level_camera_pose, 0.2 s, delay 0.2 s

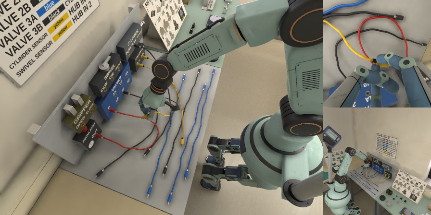R -52 655 359, -28 94 -16, -81 -33 -48, 17, tips 0 28 101, 11 1 143, -11 3 143. Base. Camera 787, 1 86 51, 100 -1 0
R487664340472594484419467452017t500500500i500500500m500500500 B500500500

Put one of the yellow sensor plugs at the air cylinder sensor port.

R498658362469595491410468471015i480499489m520498488
